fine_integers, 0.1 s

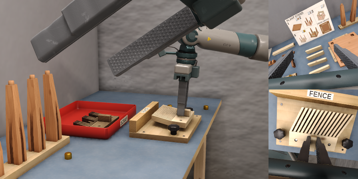R 692 -310 65, 6 2 -100, 22 -98 0, 17. L 437 508 351, 81 20 -55, 8 -97 -24, 128. Base. Camera 185 825 397, 51 -83 -20, -85 -52 0
69243,-30953,6491,-31104,-3429,-1005,1733,43656,50751,35055,-25616,655,-13295,12800,0,0,0

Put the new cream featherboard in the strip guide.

69346,-30984,6115,-31087,-3562,-556,33,43634,50751,35063,-25601,657,-13309,12800,-20,-1,-5
